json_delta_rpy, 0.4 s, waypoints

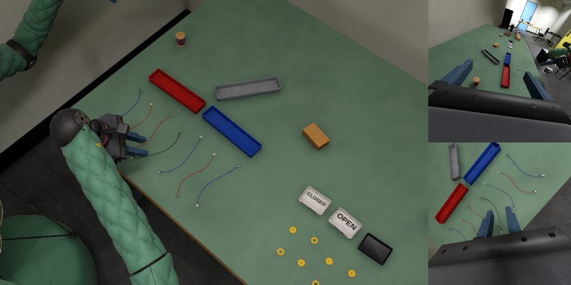R 579 6 110, 65 5 -76, -7 -99 -13, 26. L 632 456 219, 62 -76 -20, -77 -64 5, 110. Camera 623 -620 1159, 11 49 -87, 97 -24 -1

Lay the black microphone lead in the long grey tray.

{"right": {"position": {"x": -56.8, "y": 38.2, "z": -52.4}, "rotation": {"roll": -6.1, "pitch": 12.5, "yaw": -7.5}}, "left": {"position": {"x": 0.1, "y": -0.3, "z": -0.1}, "rotation": {"roll": 0.1, "pitch": -0.1, "yaw": 0.0}}}
